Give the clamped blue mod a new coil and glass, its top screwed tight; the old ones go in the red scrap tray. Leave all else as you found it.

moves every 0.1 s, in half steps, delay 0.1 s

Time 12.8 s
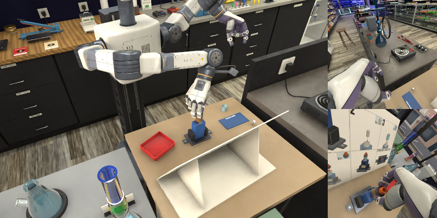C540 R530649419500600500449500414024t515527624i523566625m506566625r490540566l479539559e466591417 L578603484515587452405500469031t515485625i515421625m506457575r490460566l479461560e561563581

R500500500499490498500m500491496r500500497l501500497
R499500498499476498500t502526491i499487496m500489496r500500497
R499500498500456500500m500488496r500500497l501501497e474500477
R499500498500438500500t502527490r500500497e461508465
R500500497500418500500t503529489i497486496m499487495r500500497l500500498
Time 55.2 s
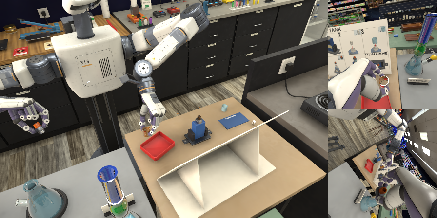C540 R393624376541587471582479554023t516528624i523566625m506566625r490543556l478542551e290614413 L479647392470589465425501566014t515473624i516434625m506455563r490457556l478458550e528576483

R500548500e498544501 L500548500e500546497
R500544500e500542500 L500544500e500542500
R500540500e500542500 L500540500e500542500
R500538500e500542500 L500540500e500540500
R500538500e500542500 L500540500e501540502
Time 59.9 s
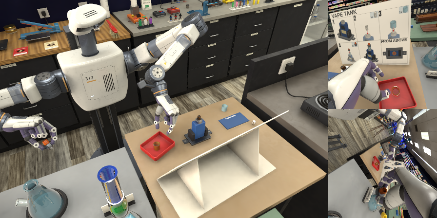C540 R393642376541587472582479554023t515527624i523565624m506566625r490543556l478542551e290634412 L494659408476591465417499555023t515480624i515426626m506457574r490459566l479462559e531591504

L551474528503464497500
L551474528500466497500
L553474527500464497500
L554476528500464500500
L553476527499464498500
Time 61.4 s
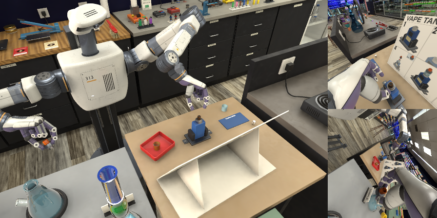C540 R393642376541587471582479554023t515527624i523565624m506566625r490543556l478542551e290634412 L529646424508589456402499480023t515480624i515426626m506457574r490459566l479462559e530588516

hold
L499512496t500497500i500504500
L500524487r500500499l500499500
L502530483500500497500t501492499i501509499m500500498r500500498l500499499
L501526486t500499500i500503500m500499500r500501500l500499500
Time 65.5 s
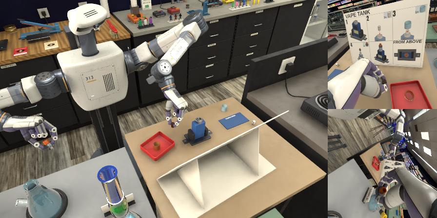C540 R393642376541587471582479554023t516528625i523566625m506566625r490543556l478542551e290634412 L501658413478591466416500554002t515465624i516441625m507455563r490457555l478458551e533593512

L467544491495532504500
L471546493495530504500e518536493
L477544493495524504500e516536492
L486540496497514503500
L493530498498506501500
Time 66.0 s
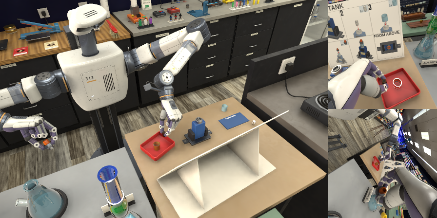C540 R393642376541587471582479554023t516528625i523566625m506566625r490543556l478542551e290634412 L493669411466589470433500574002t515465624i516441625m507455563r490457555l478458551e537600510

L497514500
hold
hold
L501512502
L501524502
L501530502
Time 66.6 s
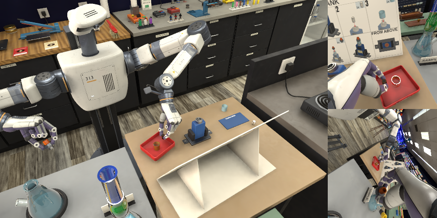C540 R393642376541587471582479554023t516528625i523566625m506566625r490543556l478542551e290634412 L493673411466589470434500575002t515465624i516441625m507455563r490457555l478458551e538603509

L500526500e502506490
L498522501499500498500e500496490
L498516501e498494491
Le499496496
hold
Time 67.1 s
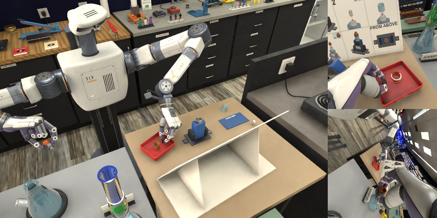C540 R393642376541587471582479554023t516528625i523566625m506566625r490543556l478542551e290634412 L493679411466589470434501575002t515465624i516441625m507455563r490457555l478458551e538604506

L500500500t503490497
hold
Lt502492498i501508498
Lt500497499i500503499
Lt499501500i500499500
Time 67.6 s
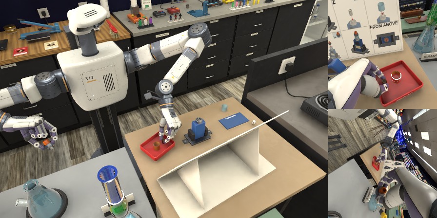C540 R393642376541587472582479554023t516528625i523566625m506566625r490543556l478542551e290634412 L493679411466589470434501575002t516465624i516441625m507455563r490457555l478458551e538604506

Lt499503500i500497500
Lt499505500i500495500
Lt499512500i499489500m500502503r500502504l500501504
Rt499510497m500495498 Lt500510500i499491500m500501504l500501503
Lm500501508r500502507l501502506
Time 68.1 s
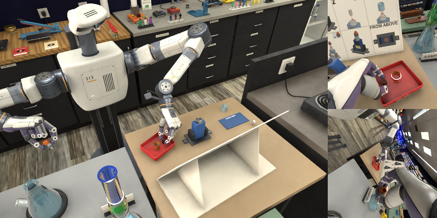C540 R393642376541587471582479554023t516528625i523566625m506566625r490543556l478542551e290634412 L493679411466589470434501575011t515471624i516435625m507455563r490457556l478459551e538604506

Lt500502500m500501507l500501502
Lm500500506r500500502l500500502
L500498500m500500504r500500502l500500502
Rt501510497i499495498 L500486500r500500502
L500472500
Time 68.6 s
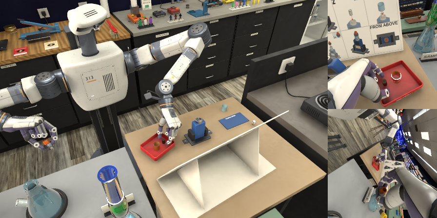C540 R393642376541587471582479554023t515528624i523566625m506567625r490543556l478542551e290634412 L493679411466589470434500575020t515478624i515429625m507457573r490459562l478460556e538604506

L500460500r500500502l500500502
L504454505
L519454523503490500500r500501501
L535454543506478498500r500501501l501501501
L550452558507470496500
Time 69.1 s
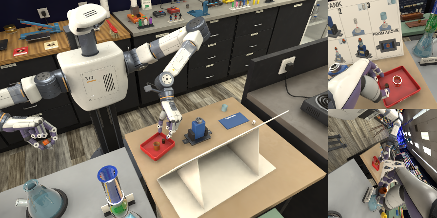C540 R393642376541587472582479554023t515528624i523566624m506566625r490543556l478542551e290634412 L494669413467589469432500573020t515478624i515429625m507457574r490459566l478460559e536599512

L559450563506466495500
L565456561506464495500
L570466554507464496500
L575476547506464498500
L581484542505464496500
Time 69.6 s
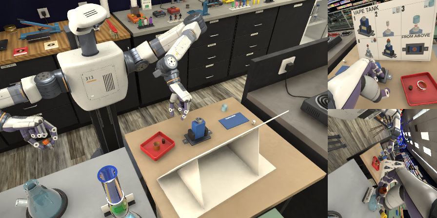C540 R393642376541587472582479554023t515528624i523566624m506566625r490543556l478542551e290634412 L510658428480592466413499550020t515478624i515429625m507457574r490460566l479461560e535599530

L587494537503462495500
L591500532502462496500e505528525
L591500529502462496500e507530518
L591502529499464496500e504526517
L591502529499462496500e504522515
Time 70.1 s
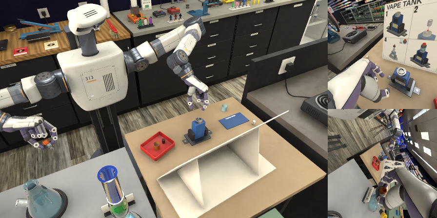C540 R393642376541587472582479554023t515528624i523566624m506566625r490543556l478542551e290634412 L533656437494593463402501519020t515478624i515429625m507457574r490460566l479461560e535607539

L591502529497462497500e504522512
L590504528497462497500
L590506525495464497500
L589510520493464498500
L589518515493464498500
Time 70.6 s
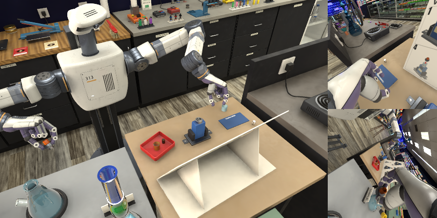C540 R393642376541587471582479554023t515528624i523566624m506566625r490543556l478542551e290634412 L557656444508592461401503486020t515478624i515429625m507457574r490460566l479461560e536612542

L592526505492464496500
L588532498492464496500
L587536493490464498500
L582536490489468499500
L572534490490472498500
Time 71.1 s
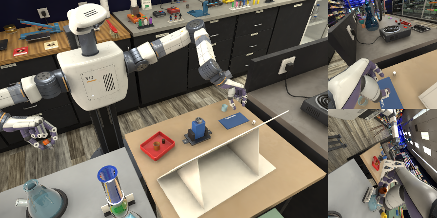C540 R393642376541587471582479554023t515528624i523566624m506566625r490543556l478542551e290634412 L581663445522588459410502455020t515478624i515429625m507457574r490460566l479461560e538609535

Rt502510498i499496499 L558532489492478499500
L537532485494488499500
L521532485
L508520491
L502508496
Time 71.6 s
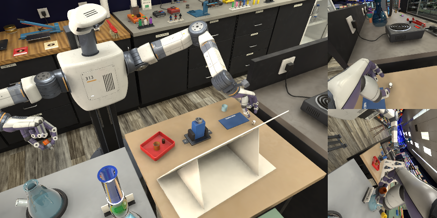C540 R393642376541587471582479554023t516528624i523566625m506566625r490543556l478542551e290634412 L595672441529586458419499442020t515478624i515429625m507457574r490460566l479461560e540608524

hold
hold
L503510495i500501500
L507522489502498499500t500495499i500505499r500500499l500500499
L509528485t500497500i499503500r500499500l500499500
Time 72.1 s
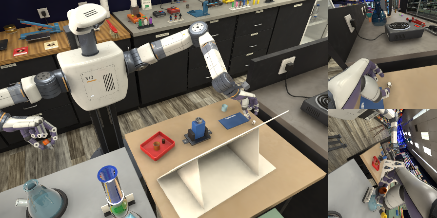C540 R393642376541587471582479554023t516528624i523566625m506566625r490543556l478542551e290634412 L595674440529586458419499442020t515478624i515429625m507457574r490460566l479461560e540608522

L508528488t500496499i500504499r500500499l500500499
Rt499510498 L505522491t500499500i500500501r500500501l500500501
L505514493t500497500i500503500r499500500l500500499
L505508496t500502500i500499500l500500501
Lt500501501
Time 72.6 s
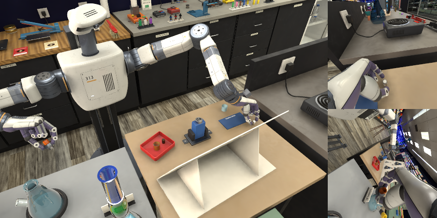C540 R393642376541587471582479554023t515528624i523566625m506566625r490543556l478542551e290634412 L597680437530586459419500441014t515473624i515432626m507457574r490460566l479461560e540609516

Li500499500
Lr501500500
Lt500494500i500504500l501500500
Li501511500
Lt500494499
Lt500495500i500505500
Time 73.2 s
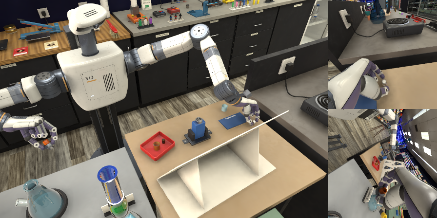C540 R393642376541587472582479554023t515528624i523566625m506566625r490543556l478542551e290634412 L597680437530586459419500441009t515471625i515436625m507457574r490460566l479461560e540609516

Lt500496500i500503500
Lt500499499i500503499
Lt500496498i501508498m500500499r500500498l500500498
L500500500t501491497i502512496m500500497r500500497l500500497
L500496500t501489497
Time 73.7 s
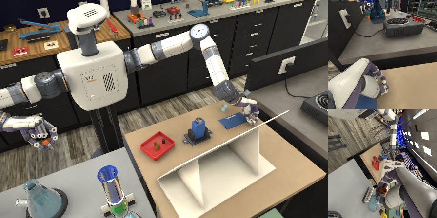C540 R393642376541587471582479554023t515528624i523566625m506566625r490543556l478542551e290634412 L597680437530586459419500441004t515468624i516442625m507457574r490460566l479461560e540609516

L500480500t501488497m500500497r500500497l501500497
L494464499500502500500m500500497r500500497
L468458492500506500500m500500497l501499498
L438462484500510500500m500500497r499500497l500500498
L417462477500516500500
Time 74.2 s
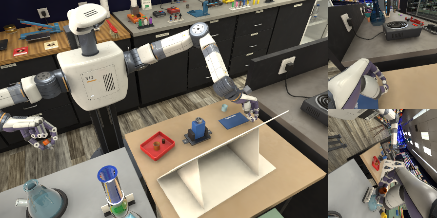C540 R393642376541587472582479554023t515528624i523566625m506566625r490543556l478542551e290634412 L595674437529586458418500443002t515467624i516443625m507456569r491460561l479461555e540607518

L409460474501518502500m500500497r500500497l500500498
L405460475501518502500
L405460475501518502500
L405460475500518500500m500500497r500499499l500499498
L403458473500518500500
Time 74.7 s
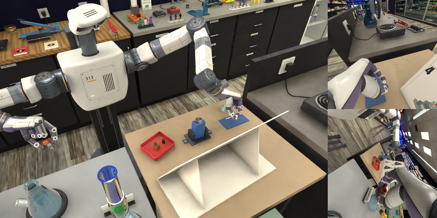C540 R393642376541587472582479554023t515528624i523566625m506566625r490543556l478542551e290634412 L571664431523586455410500456002t515467624i516443625m507456566r491460558l479460553e537601521

L405460475501518502500
L403458473498518501500m500499499r499499499l500499499e487474487
L405462475498518501500
L409462476498518501500
L421466479500516500500r500498499
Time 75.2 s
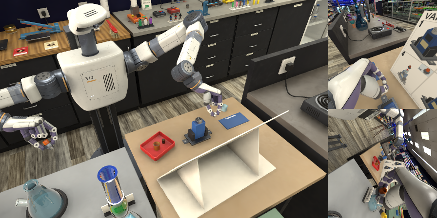C540 R393642376541587472582479554023t515528624i523566625m506566625r490543556l478542551e290634412 L545653424515586451404500470003t515467624i516443625m507455563r490459557l478459551e533594518

L434474482500512500500
L456494487498508501500
L478514492
L493516498500502500500
L498508501500502500500
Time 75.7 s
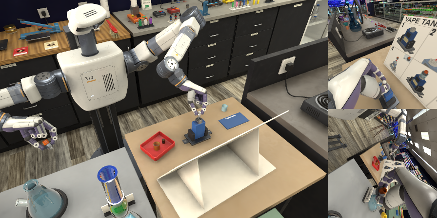C540 R393642376541587471582479554023t515528624i523566625m506566625r490543556l478542551e290634412 L530649420511585449402500479003t515467624i516443625m507455563r490457556l478459551e530588513

hold
L500500500
hold
L503506497
L505514496
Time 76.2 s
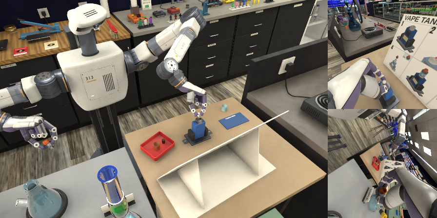C540 R393642376541587471582479554023t515528624i523566625m506566625r490543556l478542551e290634412 L530651420510585449402500480003t515467624i516443625m507455563r490457556l478459551e530588513

L503516497
L502514499
L500512500
Rt501511497i500497500 L500510500
L500506500
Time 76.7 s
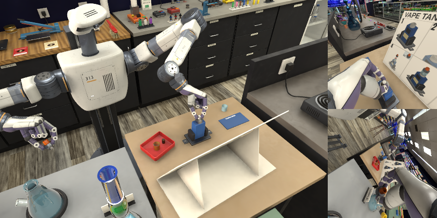C540 R393642376541587471582479554023t515528624i523566625m506566625r490543556l478542551e290634412 L531654420510585449402500480003t515467624i516443625m507455563r490457556l478459551e531589512

hold
hold
Rt500509498i499495499
L500502500502500499500t501492498i501508498
Lt500497499i500503499
Lt500501500i500499500
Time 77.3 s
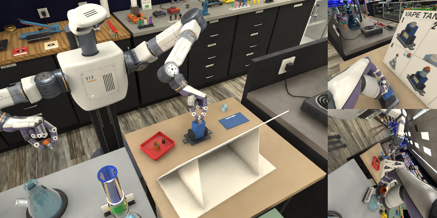C540 R393642376541587471582479554023t515528624i523566625m506567625r490543556l478542551e290634412 L531654420510585449402500480003t515467624i516443625m507455563r490457556l478459551e531589511

Lt500503500i500497500
Lt500505500i500495500
Lt500517500i499481499m500501505r500502504l500500503
Lt500516500i499481500m500501504r500501503l500501503
Lt500511500m499501508r500502507l501502506
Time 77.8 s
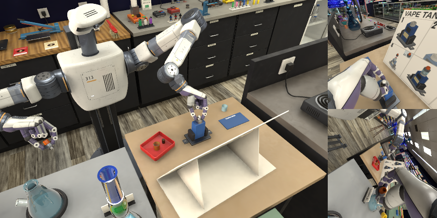C540 R393642376541587472582479554023t515528624i523566625m506567625r490543556l478542551e290634412 L531655420511586450402501480013t515474624i516436625m507455564r490457556l478459551e531589511

Lm499500506r500500504l500501504
Li500499500m499500506r500500504l500500503
Lr500500502l500500502
Lm500500502r500500502
L500496500
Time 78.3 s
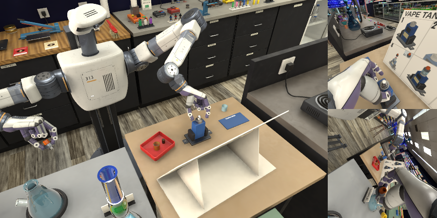C540 R393642376541587471582479554023t515528624i523566625m506567625r490543556l478542551e290634412 L531655420511586449402501480031t515485624i515422625m506456573r490459564l478460557e531589511

L500478500r500500502l500500501
L504460505500498500500r500501501
L517458527501492502500r500501501l501500501
L534466555503486503500
L549476573503480503500e511528571
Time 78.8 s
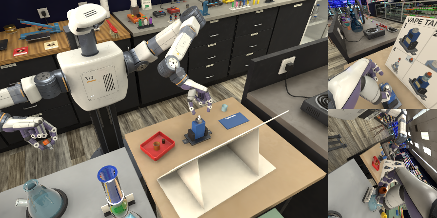C540 R393642376541587472582479554023t515528624i523566625m506567625r490543556l478542551e290634412 L533648423512586450403500477031t515485624i515422625m506456574r490460566l479460559e530588515

L557484585504478502500e514538574
L559492589505476503500e512544572
L558496590505474503500e510548572
L558504590504474502500e509558568
L558512587504474499500e511568564
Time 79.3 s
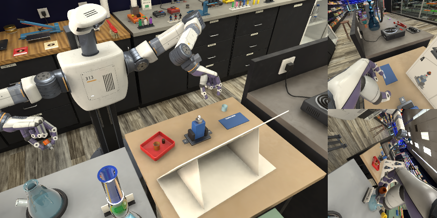C540 R393642376541587472582479554023t515528624i523566625m506567625r490543556l478542551e290634412 L548644446519588457410498457030t515485624i515422625m506456574r490460566l479460559e533598534

L555532584504476499500
L552552576503476500500
L542570564503478500500
L533578550502482499500
L527576540502484499500
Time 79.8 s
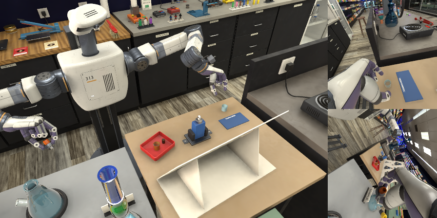C540 R393642376541587471582479554023t515528624i523566625m506567625r490543556l478542551e290634412 L561656465526589463420499440030t515485624i515422625m506456574r490460566l479460559e536620548

L523566528502488499500
L517556512502492499500
L513542497
L508522494
hold
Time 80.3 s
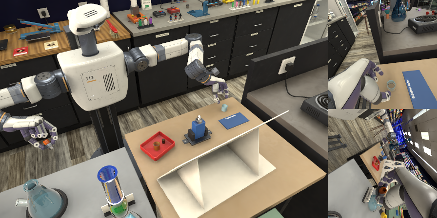C540 R393642376541587471582479554023t515528624i523566625m506567625r490543556l478542551e290634412 L566671469530589466425500434030t515485624i515422625m506456574r490460566l479460559e536633551

hold
L500500500
L500502497
L502516493t501495500i501505500
L506528488t500497500i500503500
L508534488t500496500i500504500
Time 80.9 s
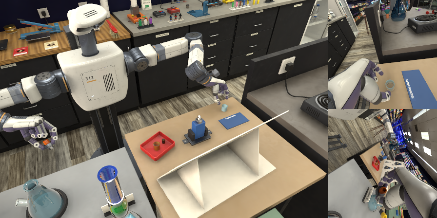C540 R393642376541587471582479554023t515528624i523566625m506567625r490543556l478542551e290634412 L567673468530589466425500434030t515484624i515422625m506456574r490460566l479460559e536630550

L510532487t500501500i499500500
L510526490t500499500
L506520492t500501500
L502512496t500499500
hold
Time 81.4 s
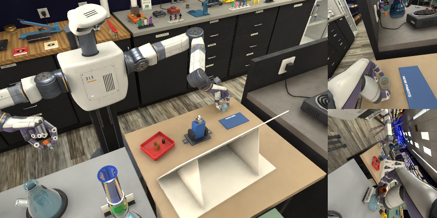C540 R393642376541587471582479554023t515528624i523566625m506567625r490543556l478542551e290634412 L569680465530589466425500434026t515481624i515425625m506456574r490460566l479460559e537623546

hold
hold
L503498500t500490500i500511500
L503496500t500496499i500505499
Lt500497500i500505500
Lt500497500i500504500
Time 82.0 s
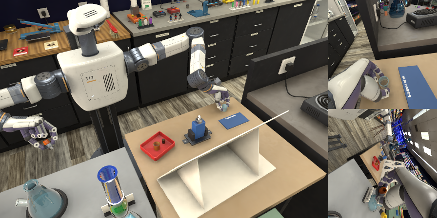C540 R393642376541587472582479554023t515528624i523566625m506567625r490543556l478542551e290634412 L569680465530589466425500434017t515475624i515431626m506457574r490460566l479460559e538623546

Lt500498500
Lt500497500
Lt500499500i500503499
Lt501494499i501507498m500500499r500500499l500500499
Lt501490498i502511497m500500497r500500497l500500497
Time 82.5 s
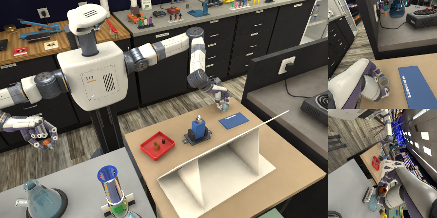C540 R393642376541587471582479554023t515528624i523566625m506567625r490543556l478542551e290634412 L569680465530589466425500434015t515475624i515433626m506456574r490460566l479460559e538623546

L500498500t501488497i502511497
L500480500t501488497m500500497r500500497
L499460498i501511497m500500497r500500497l501499498
L488442489500506500500m500500497l501499498
Ri500495498m500495499 L480432475500510500500m500500497r500500497l500499498
